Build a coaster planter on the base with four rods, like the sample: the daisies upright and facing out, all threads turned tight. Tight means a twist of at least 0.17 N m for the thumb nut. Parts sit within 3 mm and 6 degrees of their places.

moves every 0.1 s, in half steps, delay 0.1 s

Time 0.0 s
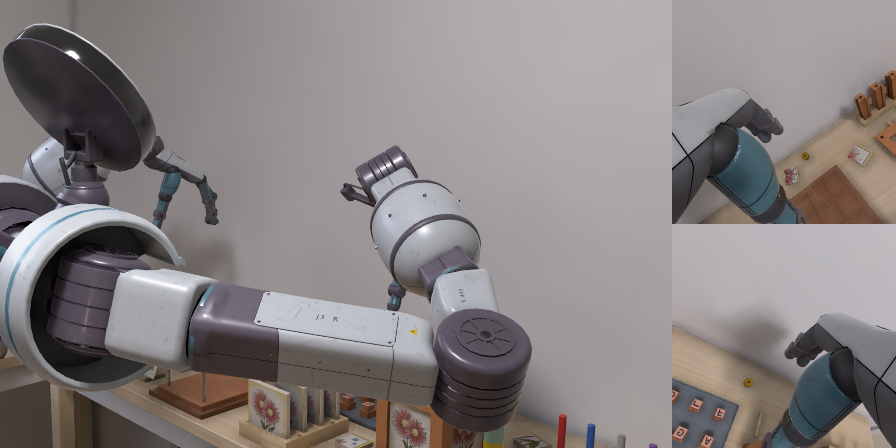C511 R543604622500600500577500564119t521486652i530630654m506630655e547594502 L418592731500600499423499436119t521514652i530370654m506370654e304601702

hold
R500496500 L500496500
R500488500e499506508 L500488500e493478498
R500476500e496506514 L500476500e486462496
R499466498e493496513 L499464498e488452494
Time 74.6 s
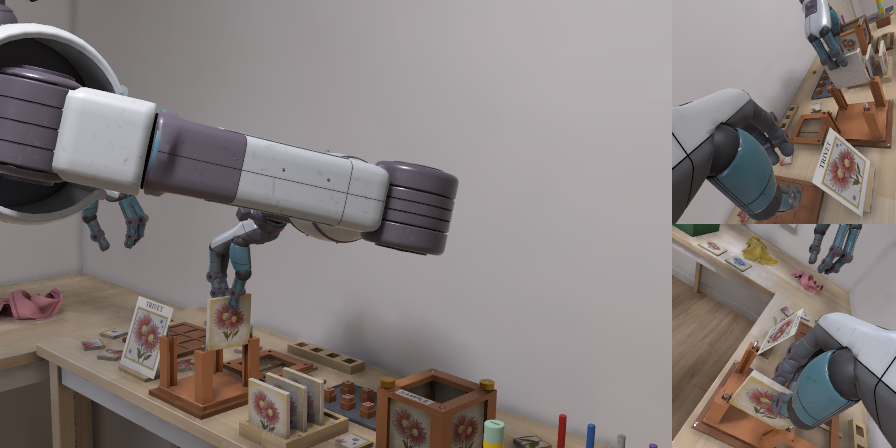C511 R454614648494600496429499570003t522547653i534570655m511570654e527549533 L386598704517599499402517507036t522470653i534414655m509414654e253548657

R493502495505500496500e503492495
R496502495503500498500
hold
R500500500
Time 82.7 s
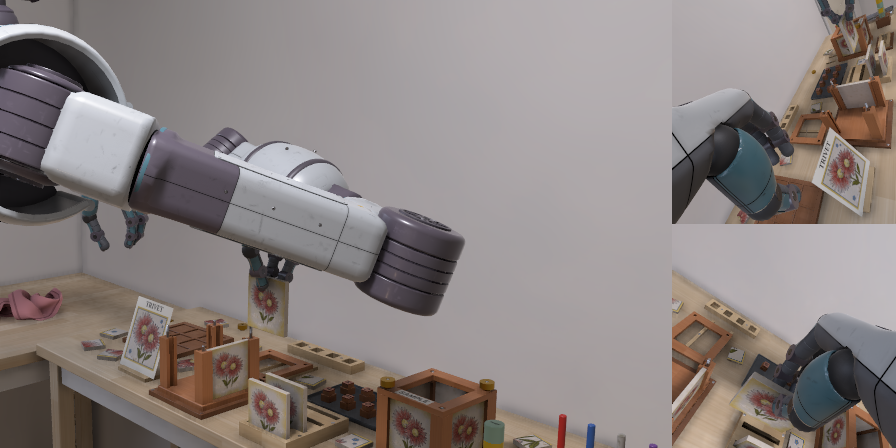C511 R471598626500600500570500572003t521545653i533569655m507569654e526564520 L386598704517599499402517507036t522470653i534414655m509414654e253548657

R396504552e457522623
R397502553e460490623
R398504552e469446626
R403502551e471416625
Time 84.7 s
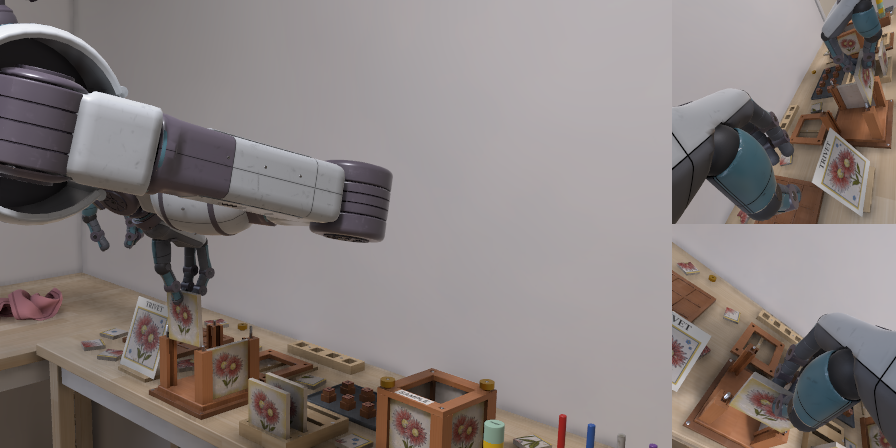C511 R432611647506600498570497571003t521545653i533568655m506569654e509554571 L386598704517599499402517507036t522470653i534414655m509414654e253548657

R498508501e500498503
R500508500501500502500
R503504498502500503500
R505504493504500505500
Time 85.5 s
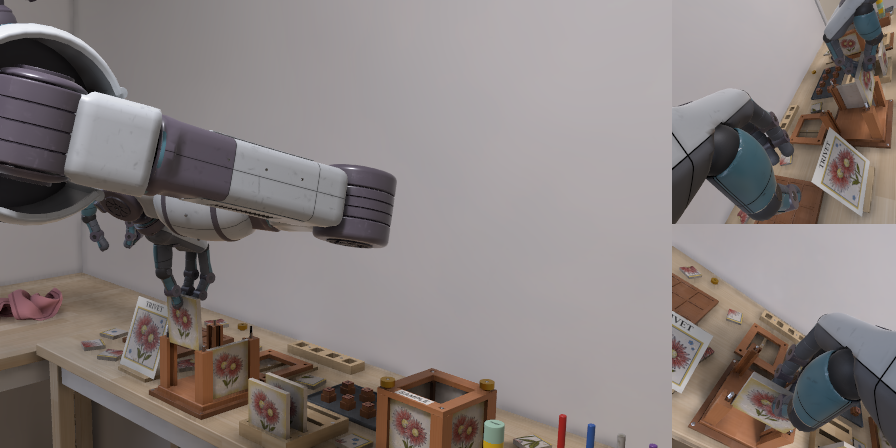C511 R432613647503600501570497571003t521545653i533569655m506568654e510555568 L386598704517599499402517507036t522470653i534414655m509414654e253548656

hold
R503500498
R503492498
R502488499
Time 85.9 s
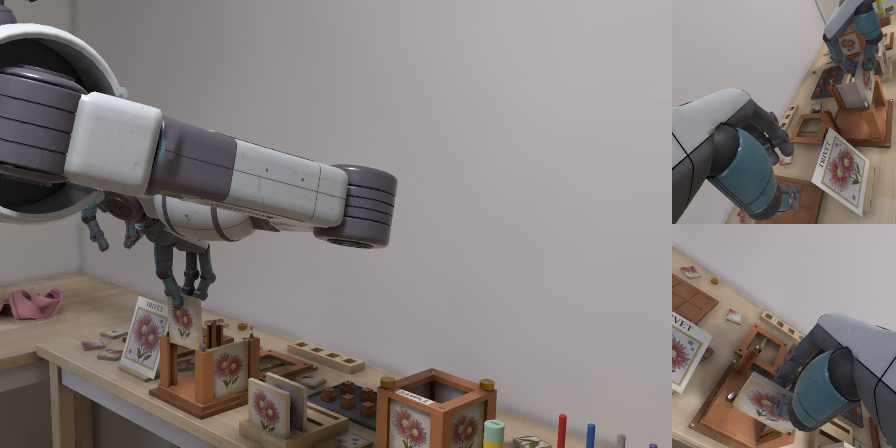C511 R432613647503600501570497571003t521545653i533569655m506568654e511555568 L386598704517599498402517507036t522470653i534414655m509414654e253548657

R498482501
R496478501t503533486
R498480501
R498486501
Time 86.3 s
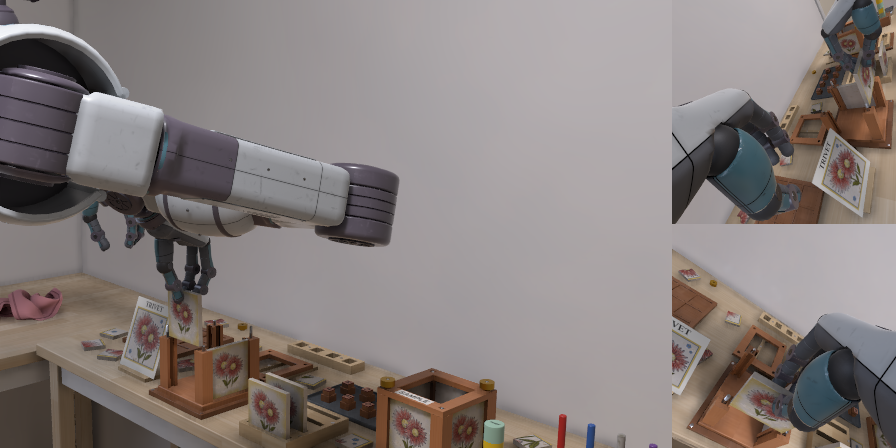C511 R433610647503600501570497571003t521545653i533569655m506568654e511554568 L386598704517599499402517507036t522470653i534414655m509414654e253548657

R500494500e501490504
hold
hold
R500502503496500495500
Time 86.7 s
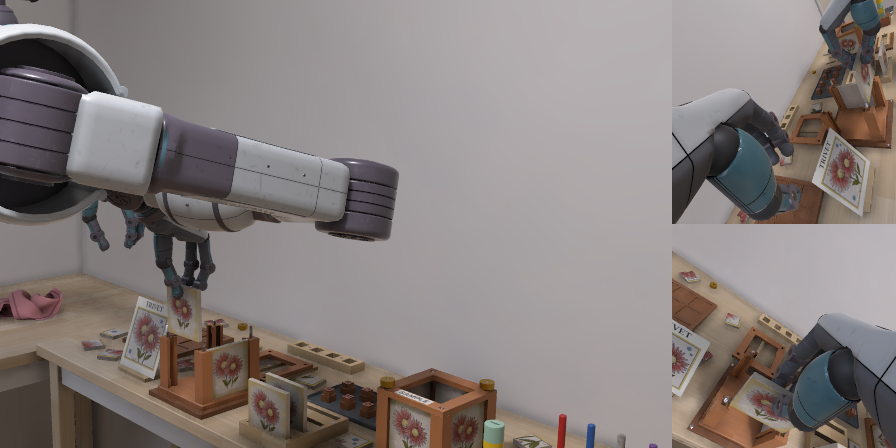C511 R432608647503600501570497571003t520545653i533568655m506568654e511553569 L386598704517599499402517507036t522470653i534414655m509414654e253548657

R498506504492500493500
R498512504
R498514501
R500514500
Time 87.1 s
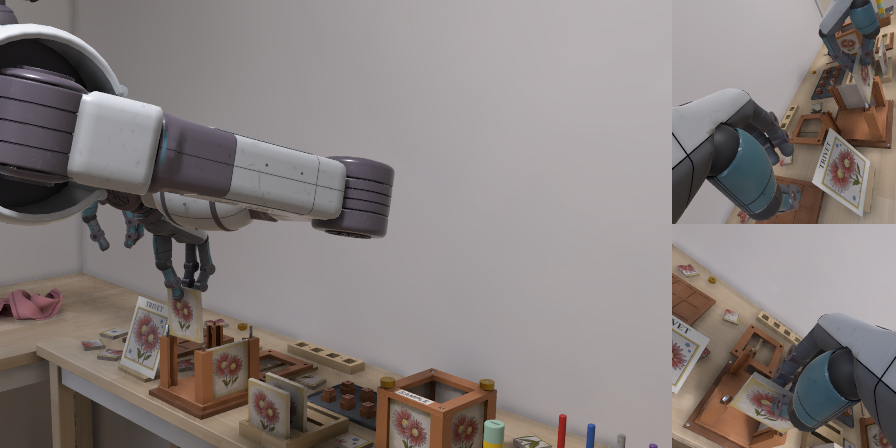C511 R432610648506600498570498571003t520545653i533568655m506568654e509552571 L386598704517599499402517507036t522470653i534414655m509414654e253548656

R498510501
R497508502
R497508502
R500508500501500502500
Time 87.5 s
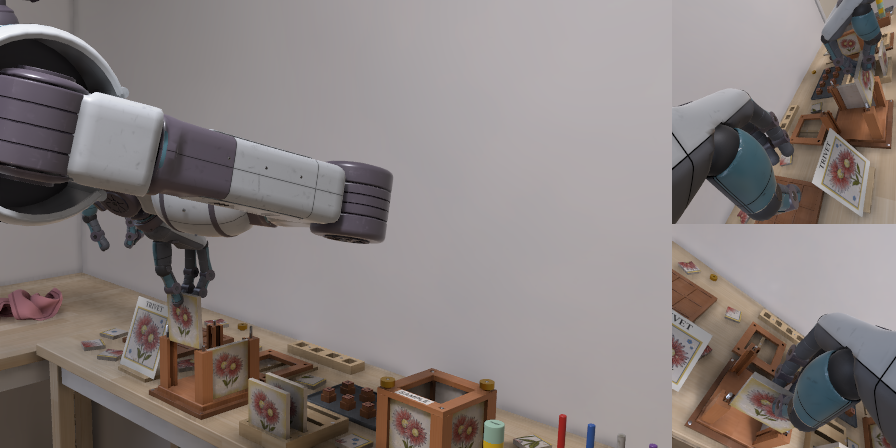C511 R432612648505600498570498571003t520545653i533568655m506568654e509554571 L386598704517599499402517507036t522470653i534414655m509414654e253548656

R503506495504500502500
R507504492507500505500t502533486m501483491
R507504492505500506500
hold
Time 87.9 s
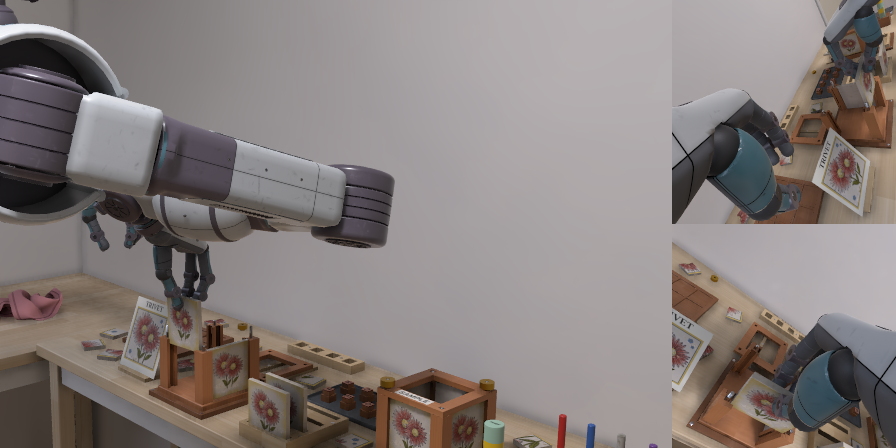C511 R432614647504600499570497571003t520545653i533568655m506568654e510556569 L386598704517599498402517507036t522470653i534414655m509414654e253548656

R502500499501500502500
hold
hold
R500508500e500498500
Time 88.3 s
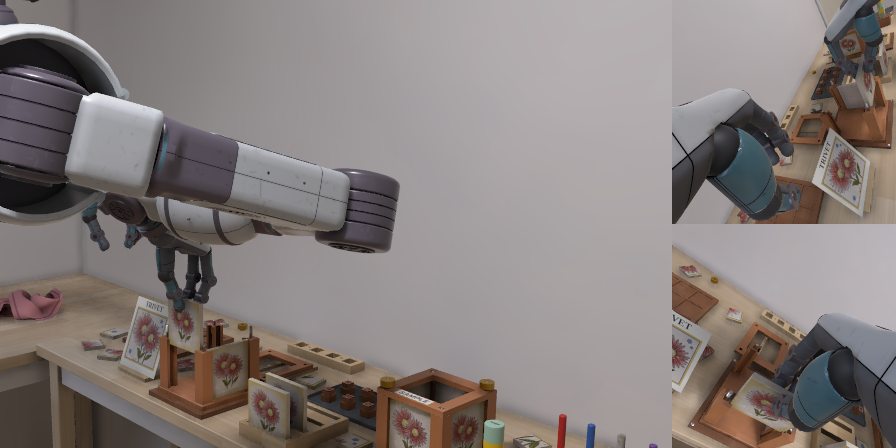C511 R433615647502600501570498571003t520545653i533568655m507569654e511556567 L386598704517599499402517507036t522470653i534414655m509414654e253548656

R502518499e500504497
R502530499501502502500e498514494
R499538498e497520492
R500542500e495520494
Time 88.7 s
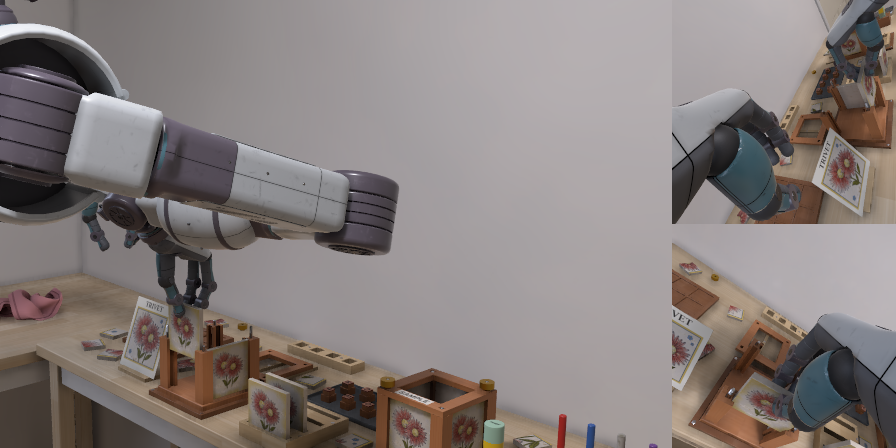C511 R433618647501600502571498571003t520545653i533568655m507569654e511558566 L386598704517599499402517507036t522470653i534414655m509414654e253548657

R500542500e496522495
R499546498e496522495
R500544500
R501538502
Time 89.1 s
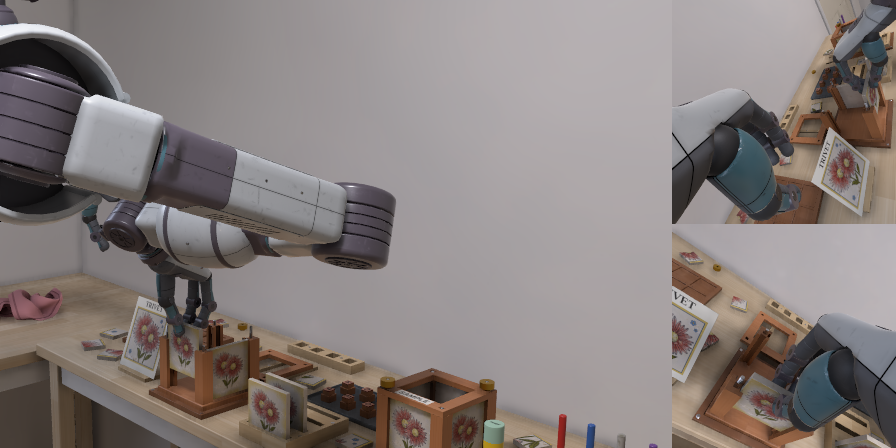C511 R433628647501600502571498570003t520545653i533568655m507569654e510563565 L386598704517599498402517507036t522470653i534414655m509414654e253548657

R500536500
R500526500
R500518500
hold
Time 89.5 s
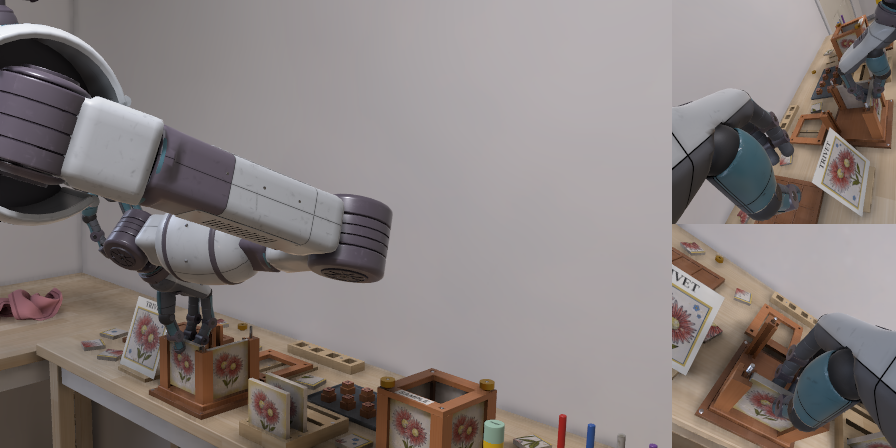C511 R433636647501600502571498570003t520545653i533568655m507569654e509567564 L386598704517599499402517507036t522470653i534414655m509414654e253548657

R500502500
hold
hold
hold
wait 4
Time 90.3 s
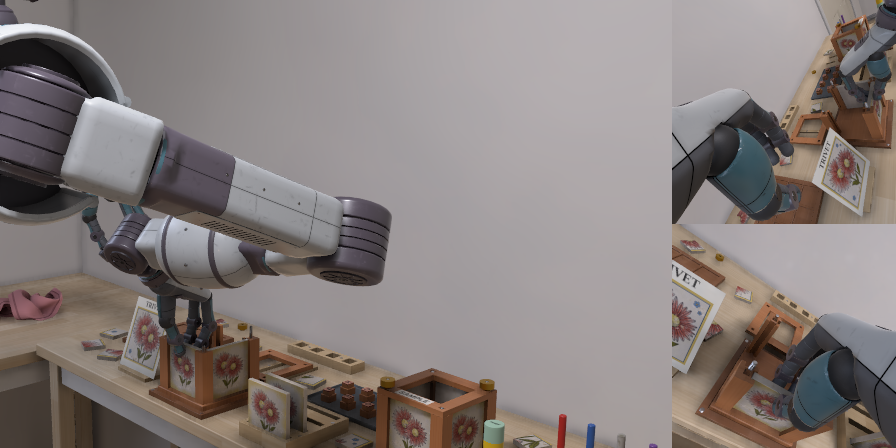C511 R433637647501600502571498570003t520545653i533568655m507569654e508567564 L386598704517599499402517507036t522470653i534414655m509414654e253548657

Rt501533486i496479491
hold
hold
Rt503533486i500481491
hold
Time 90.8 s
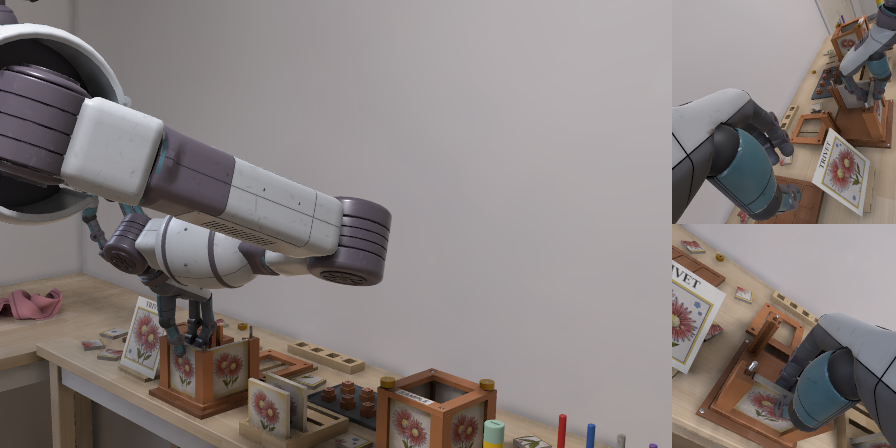C511 R433637647501600502571498570003t518545653i528568655m507568654e508567564 L386598704517599499402517507036t522470653i534414655m509414654e253548656

hold
hold
hold
hold
R500498497
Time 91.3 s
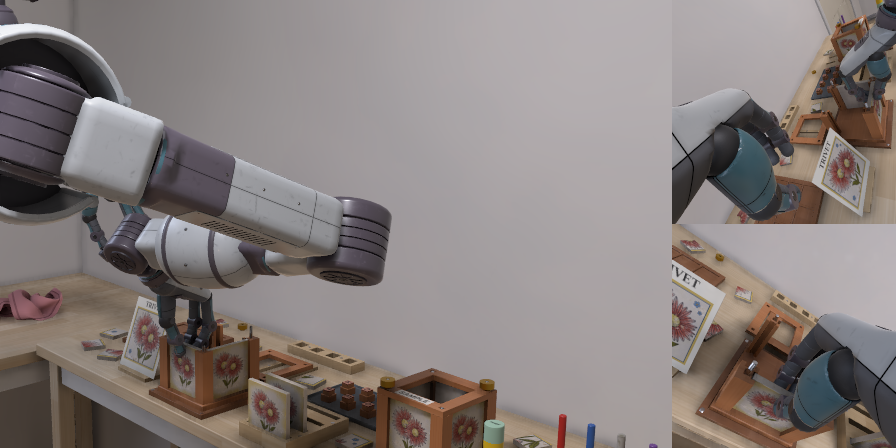C511 R433637647501600502571498570003t519545653i530568654m507568654e508567564 L386598704517599499402517507036t522470653i534414655m509414654e253548657

hold
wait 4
R502500499
hold
hold
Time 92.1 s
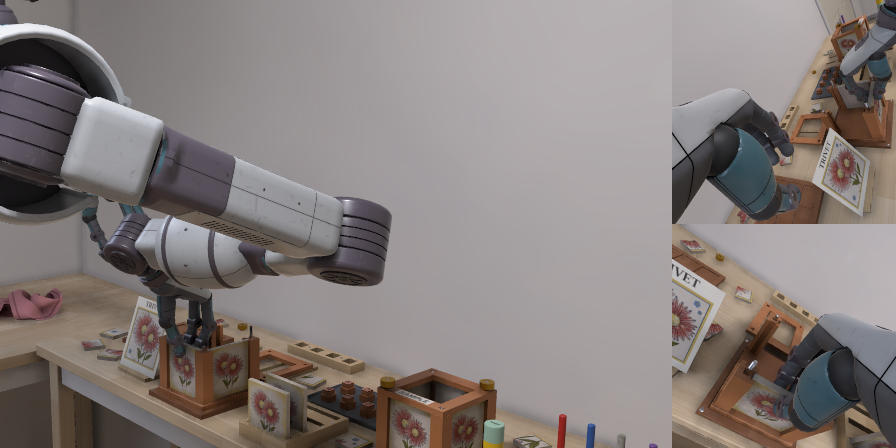C511 R433637647501600502571498570003t519545653i530568654m507568654e508568564 L386598704517599499402517507036t522470653i534414655m509414654e253548656

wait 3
R502500499500502500500t501517494i500490496m500491496
Rt499500500i500499500m500499500
Rt500499500i500501500m500501500
Ri499501500
Rt500500499i499501500m500501500
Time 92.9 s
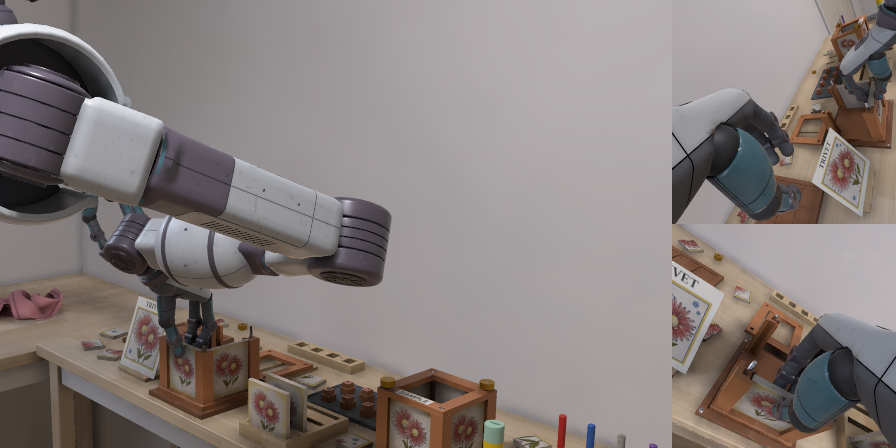C511 R433637647501600502572498570007t519542653i531569655m507570655e508568564 L386598704517599499402517507036t522470653i534414655m509414654e253548657

R500500500i499501500m500501500
Rt500496500i500505500m500505500
Rt501496500i502507499m501507499
Rt502497501i503506500m501505500
Rt502500500i503503500
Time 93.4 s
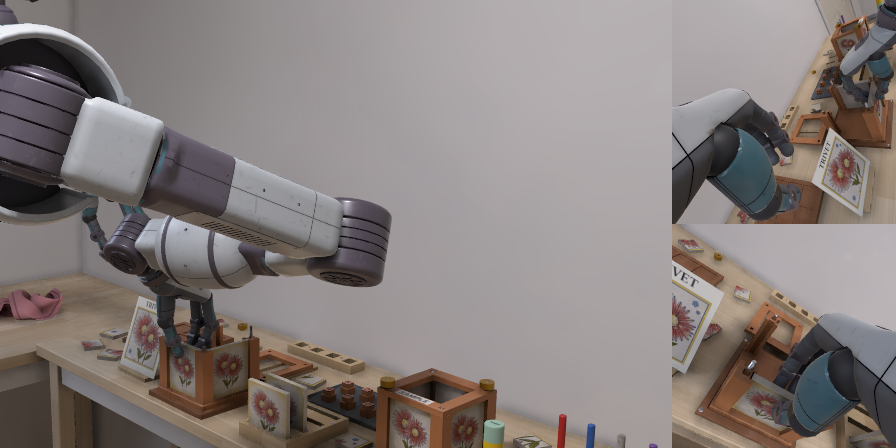C511 R433637646501600502572498570014t519539653i530573654m507574654e508568564 L386598704517599499402517507036t522470653i534414655m509414654e253548657

R500488500m501500500e504486505
R500466500t501501500m501500500
R500438500
R503420498e514458504
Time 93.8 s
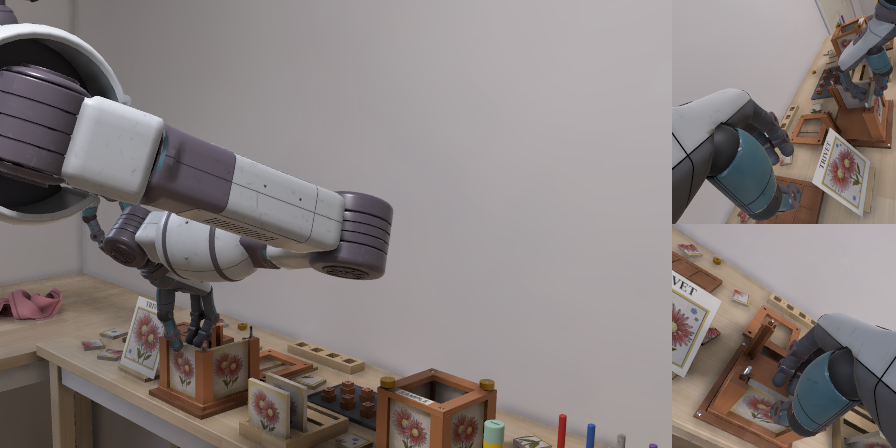C511 R433632646501600502572498570017t521539653i533576654m509576654e509565564 L386598704517599499402517507036t522470653i534414655m509414654e253548656

R528426481500498500500e532452480
R567458452498498501500e554460429
R595490427e566472390
R609496422498500501500e565470370
